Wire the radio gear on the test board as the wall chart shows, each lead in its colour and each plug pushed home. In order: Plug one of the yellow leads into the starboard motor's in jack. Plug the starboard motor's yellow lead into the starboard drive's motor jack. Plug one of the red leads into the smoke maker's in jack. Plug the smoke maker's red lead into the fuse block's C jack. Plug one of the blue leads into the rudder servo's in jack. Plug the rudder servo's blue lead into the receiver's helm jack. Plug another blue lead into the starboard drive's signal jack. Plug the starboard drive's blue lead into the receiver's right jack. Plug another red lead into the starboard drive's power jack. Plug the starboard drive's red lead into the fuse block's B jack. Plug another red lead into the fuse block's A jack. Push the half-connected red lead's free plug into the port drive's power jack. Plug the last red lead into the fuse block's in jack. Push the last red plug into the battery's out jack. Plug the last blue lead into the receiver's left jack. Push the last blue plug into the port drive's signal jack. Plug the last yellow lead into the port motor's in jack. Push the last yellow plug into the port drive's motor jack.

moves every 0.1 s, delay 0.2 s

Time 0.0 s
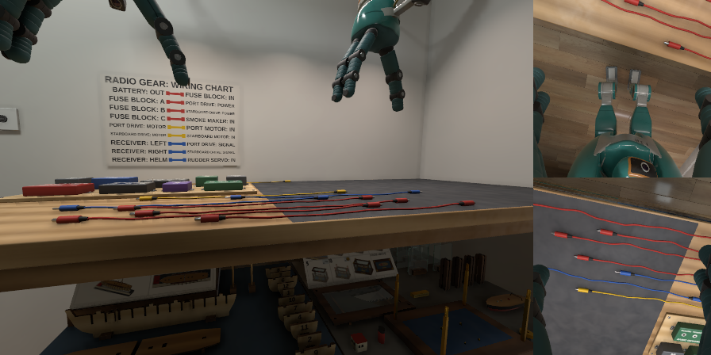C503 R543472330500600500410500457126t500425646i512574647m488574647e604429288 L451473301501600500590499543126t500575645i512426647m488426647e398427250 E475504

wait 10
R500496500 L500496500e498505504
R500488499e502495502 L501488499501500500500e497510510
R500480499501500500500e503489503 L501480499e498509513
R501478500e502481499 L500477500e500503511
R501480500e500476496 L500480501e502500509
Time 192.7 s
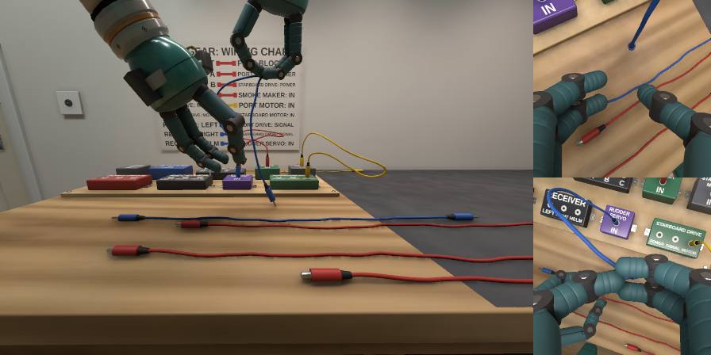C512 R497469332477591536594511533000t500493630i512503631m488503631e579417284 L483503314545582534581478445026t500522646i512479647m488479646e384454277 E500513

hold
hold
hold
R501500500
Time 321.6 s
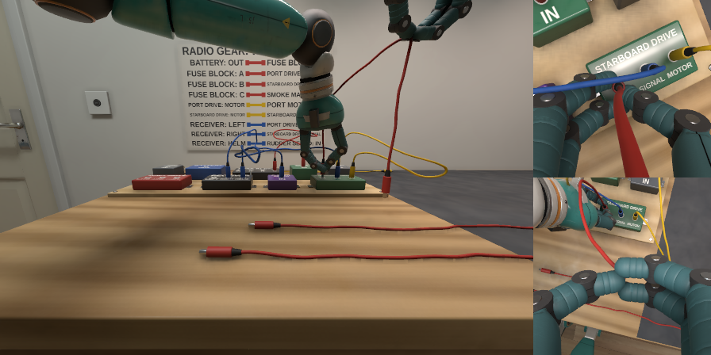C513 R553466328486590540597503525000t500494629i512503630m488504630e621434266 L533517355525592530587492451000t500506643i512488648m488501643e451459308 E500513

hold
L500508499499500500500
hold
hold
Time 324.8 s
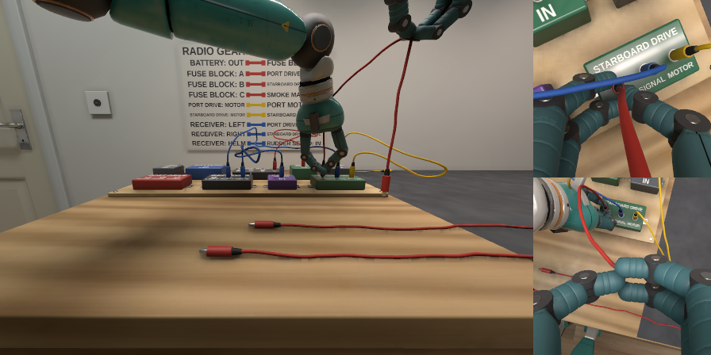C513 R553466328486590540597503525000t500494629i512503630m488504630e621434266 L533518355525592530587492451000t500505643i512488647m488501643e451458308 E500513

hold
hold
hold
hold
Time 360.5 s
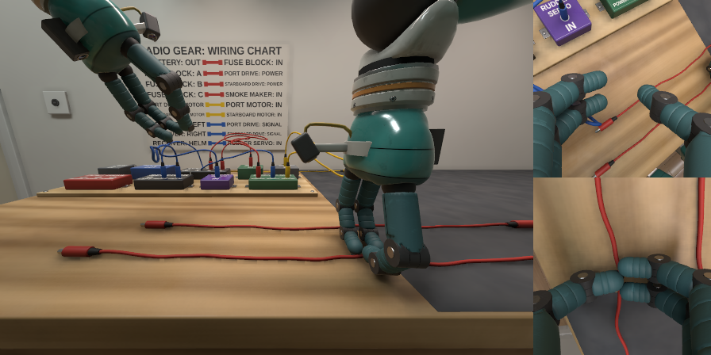C513 R526529291500600500510500600000t500492630i512505631m488505631e596447290 L465494317547582533578479441026t500522645i512479646m488479646e372445261 E500513

Rt500505496i500496497m500495497
hold
R500501500t500505497
R500497500m500496498e500496500
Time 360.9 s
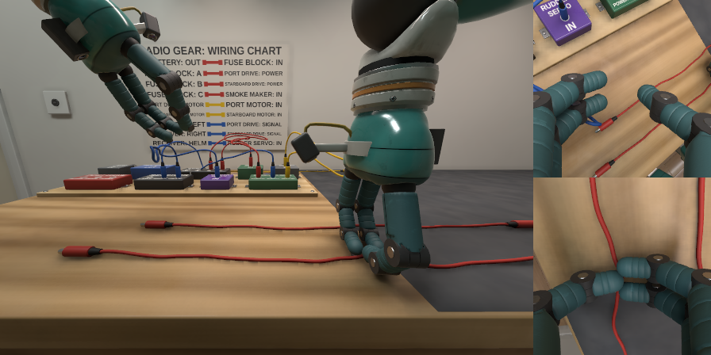C513 R526529291500600500510500600000t500492629i512504630m488504631e596447290 L465494317547582533578479441026t500522645i512479646m488479646e372445261 E500513

R501492500e500492497
R500486500
R500481500
R500472501503500502500
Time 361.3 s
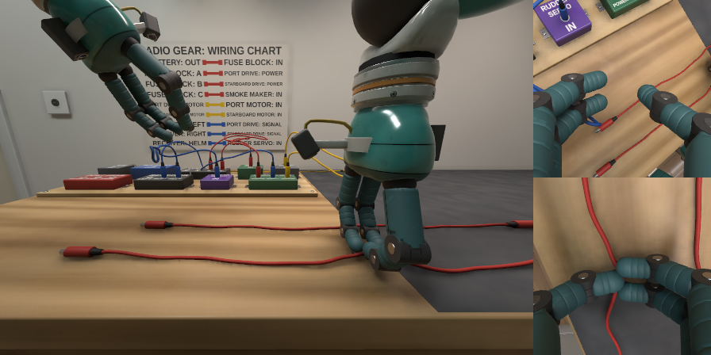C513 R526527291500600500510500600000t500493629i512504630m488503631e596446289 L465494317547582533578479441026t500522645i512479646m488479646e372445261 E500513

R500463502507500504500
R500457502508500504500
R499454502508500504500e511476481
R498453502508500504500e510476480
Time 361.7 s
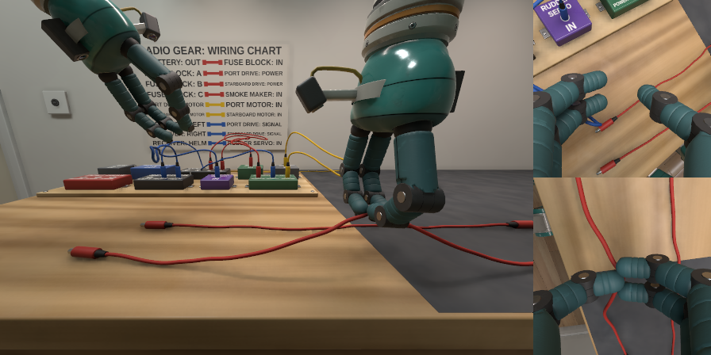C513 R526515291497600505510495599000t500493629i512504630m488503631e599439285 L465494317547582533578479441026t500522645i512479646m488479646e372445261 E500513

R499453502508500504500e510480480
R499453502508500504500e510483481
R499452502508500505500e509484481
R499453502507500505500e508486482
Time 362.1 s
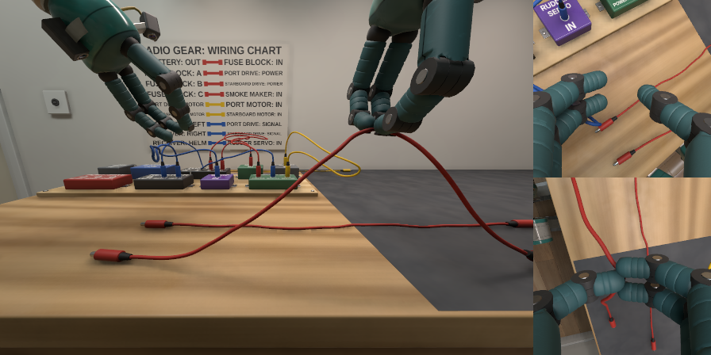C513 R525494292491598518510483598000t500493629i512504630m488503631e604430276 L465494317547582533578479441026t500522645i512479646m488479646e372445261 E500513

R499454503507500504500
R499456503508500504500
R499458502508500504500
R498465502505500503500
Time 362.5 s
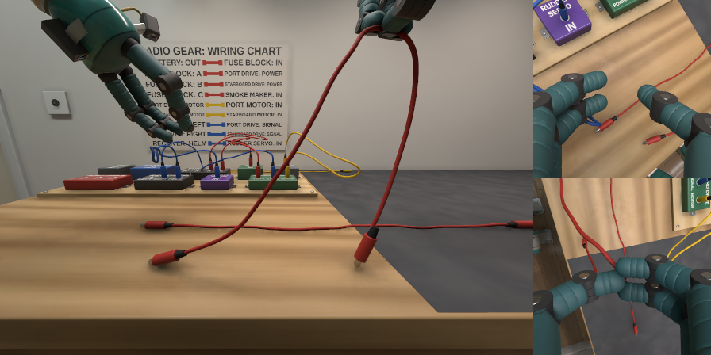C513 R524473293484594529512473595000t500493629i512503630m488503631e608424269 L465494317547582533578479441026t500522645i512479646m488479646e372445261 E500513

R498472503
R498479504501500500500
R498483504
R498485504e494493499
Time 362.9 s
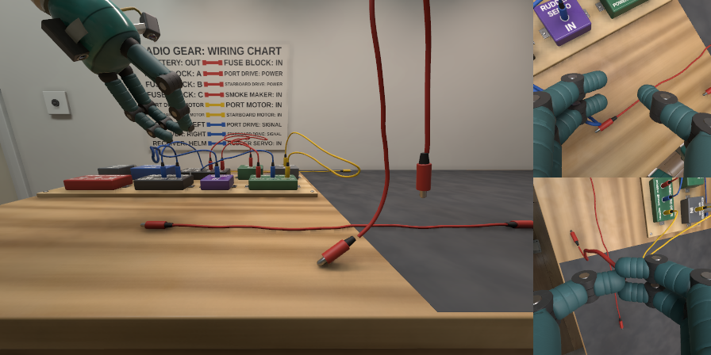C513 R524459294479591536513466593000t500493629i512503630m488503631e608420265 L465494317547582533578479441026t500522645i512479646m488479646e372445261 E500513

R496485506e494493500
R494488511
R491493517
R487497524
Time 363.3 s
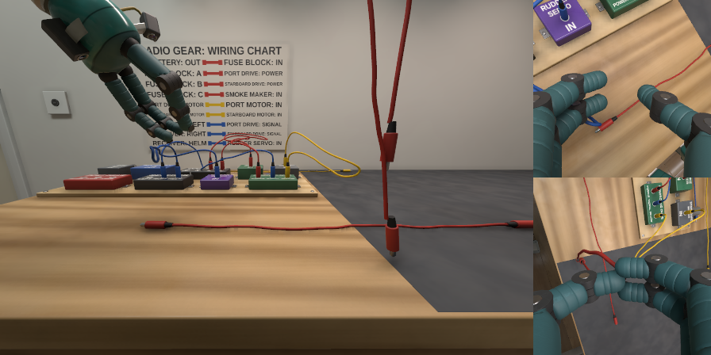C513 R523450296479591537513465593000t500493629i512503630m488503631e605417265 L465494317547582533578479441026t500522645i512479646m488479646e372445261 E500513

R485500528
R484501530
R484501530
R484501530e480499513
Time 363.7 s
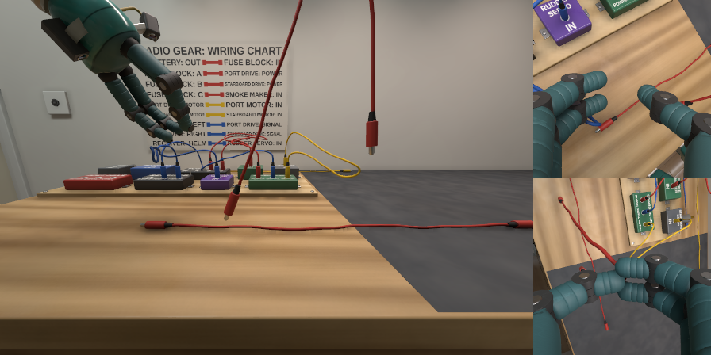C513 R518448306480591537513466593000t500493629i512503630m488503631e599417271 L465494317547582533578479441026t500522645i512479646m488479646e372445261 E500513

R484500530e480499512
R484500529e479501513 L501501500
R484501528e480502512 L502502500
R487503523 L505505500
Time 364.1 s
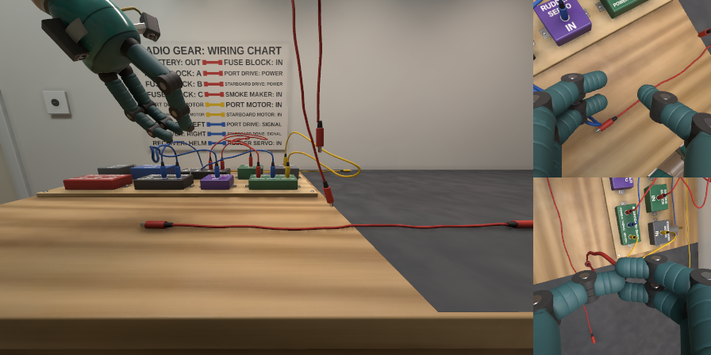C513 R511448320480591536513466593000t500493629i512503630m488503631e590417277 L465494317547582533578479441026t500522645i512479646m488479646e372445261 E500513

R490504516 L507507500
R494505508 L508508499
R496506502 L509509499
R496507500 L510509499
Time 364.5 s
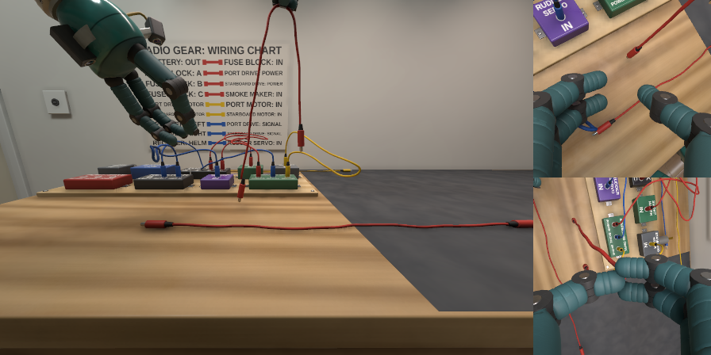C513 R505449330480591537513466593000t500493629i512503630m488503631e583418282 L467496317547582533578479441026t500522645i512479646m488479646e373446263 E500513

R495507500 L509509499
R493505499 L509510499
R491503499 L509510499
R489502499 L509509499e506499508
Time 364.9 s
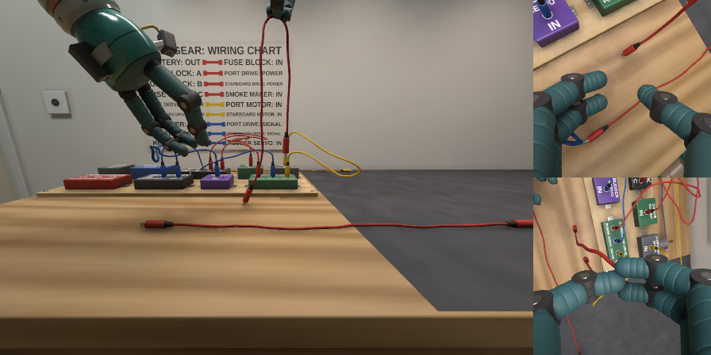C513 R503452331480591537513465593000t500493629i512503630m488503631e581419283 L471500316547582533578479441026t500522645i512479646m488479646e375447267 E500513

R487502499 L509509499e505501508
R487502500 L509509500e504503508
R488502500 L508509500
R493501500 L505505500
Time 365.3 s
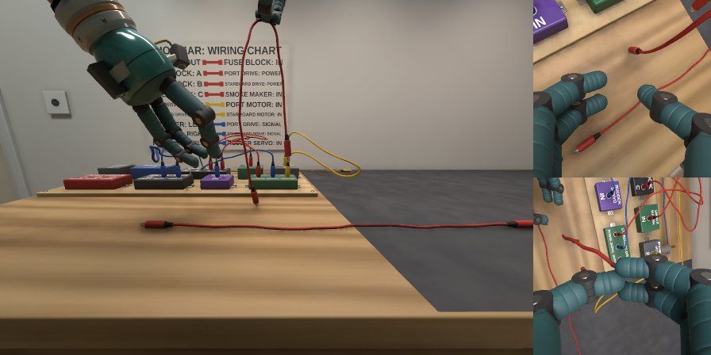C513 R498453330480591537513465593000t500493629i512503630m488503631e578418284 L475504316547582533578479441026t500522645i512479646m488479646e378448271 E500513

hold
hold
hold
hold
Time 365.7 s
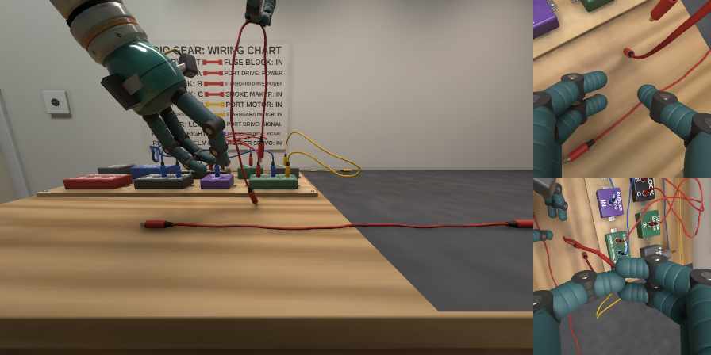C513 R495454330480591537513465593000t500493629i512503630m488503631e575418285 L477506316547582533578479441026t500522645i512479646m488479646e380449274 E500513

hold
L499500500
hold
hold
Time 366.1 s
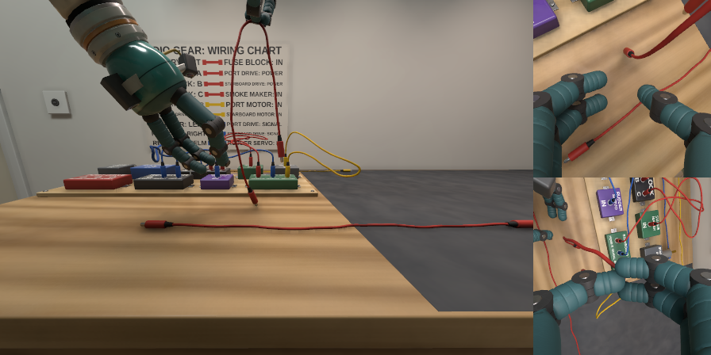C513 R495454330480591537513465593000t500493629i512503630m488503631e575418285 L477506316547582533578479441026t500522645i512479646m488479646e380449274 E500513

hold
hold
hold
hold
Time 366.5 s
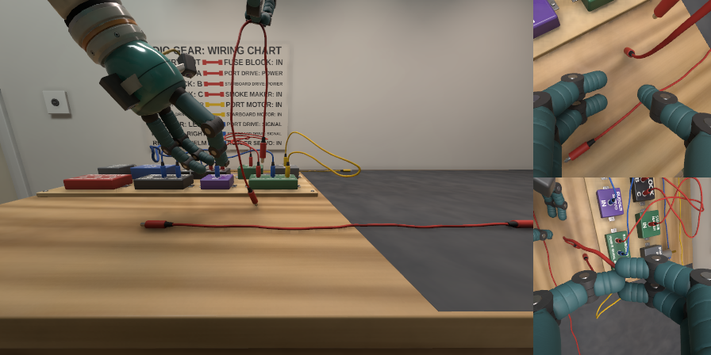C513 R495454330480591537513465593000t500493629i512503630m488503631e575418285 L477506316547582533578479441026t500522645i512479646m488479646e379449273 E500513

hold
hold
hold
hold
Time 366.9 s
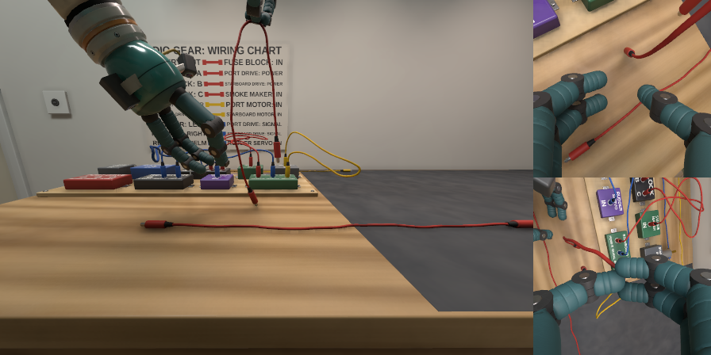C513 R495454330480591537513465593000t500493629i512503630m488503631e575418285 L477506316547582533578479441026t500522645i512479646m488479646e379449273 E500513

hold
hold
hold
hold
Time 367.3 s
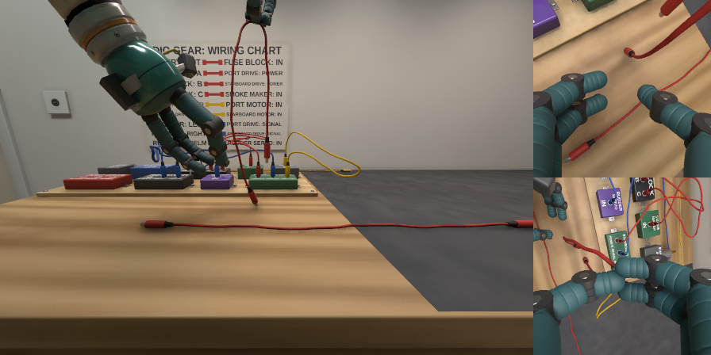C513 R495454330480591537513465593000t500493629i512503630m488503631e575418285 L477506316547582533578479441026t500522645i512479646m488479646e379449273 E500513

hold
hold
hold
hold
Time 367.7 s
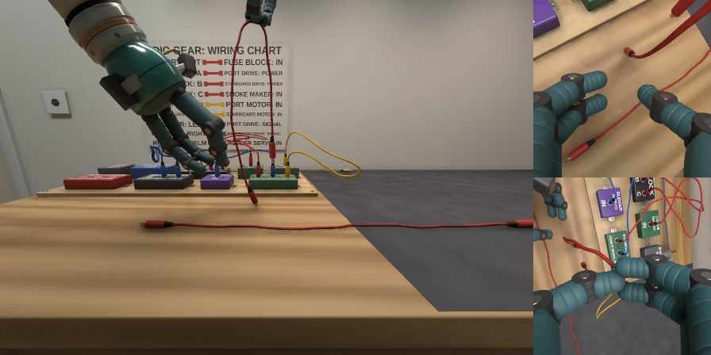C513 R495454330480591537513465593000t500493629i512503630m488503631e575418285 L477506316547582533578479441026t500522645i512479646m488479646e379449273 E500513

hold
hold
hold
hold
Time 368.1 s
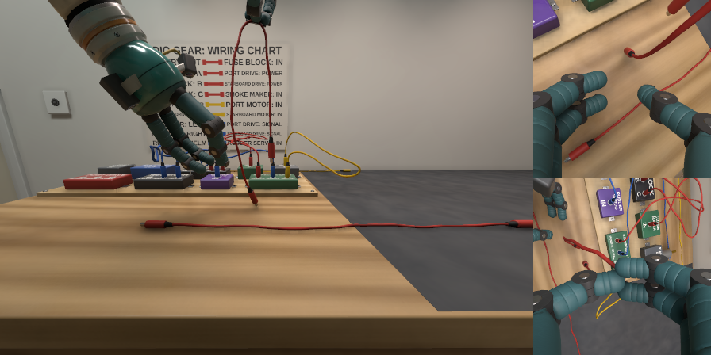C513 R495454330480591537513465593000t500493629i512503630m488503631e575418285 L477506316547582533578479441026t500522645i512479646m488479646e379449273 E500513

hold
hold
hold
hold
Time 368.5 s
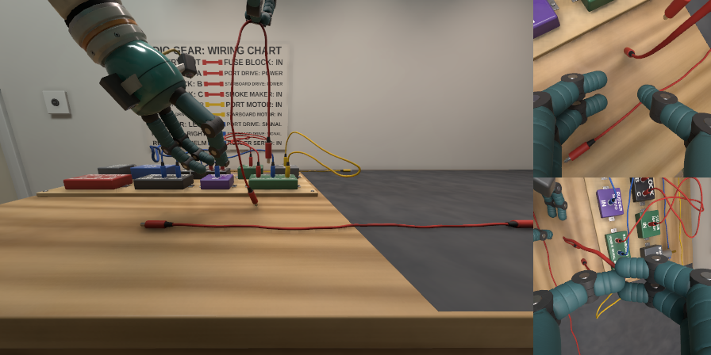C513 R495454330480591537513465593000t500493629i512503630m488503631e575418285 L477506316547582533578479441026t500522645i512479646m488479646e379449273 E500513

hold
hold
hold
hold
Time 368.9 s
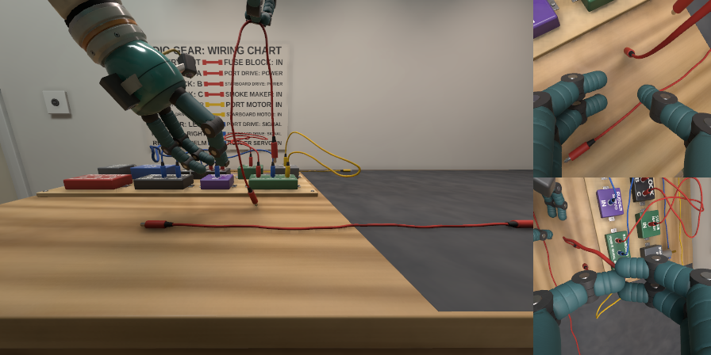C513 R495454330480591537513465593000t500493629i512503630m488503631e575418285 L477506316547582533578479441026t500522645i512479646m488479646e379449273 E500513

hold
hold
R500499500 L508506500502493498500
R500498500 L517512500504486497500
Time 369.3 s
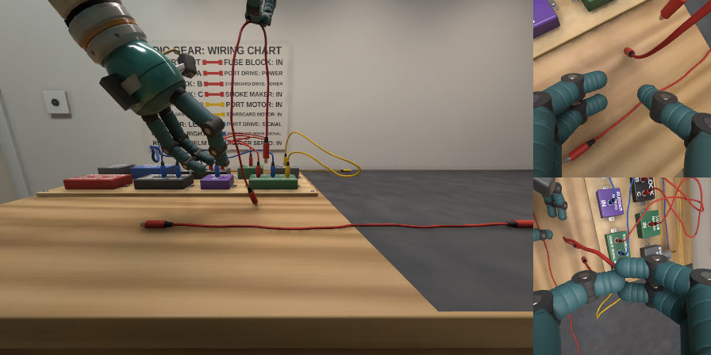C513 R495454330480591537513465593000t500493629i512503630m488503631e575418285 L477506316547582533578479441026t500522645i512479646m488479646e379449273 E500513

R500498500 L521513500504484496500
R500498500 L521512500504484496500
L518512501504485496500
L515512504504487496500
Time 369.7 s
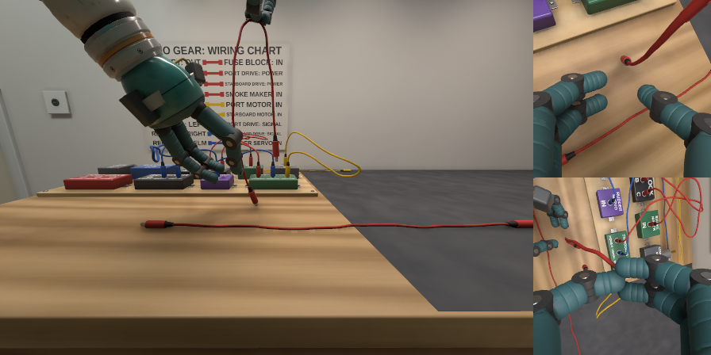C513 R495453330480591537513465593000t500493629i512503630m488503631e575418285 L483510316543579543586478454026t500522645i512479646m488479646e384453280 E500513

L511511507502492498500
L507510509501497499500
L503506506
L501502502
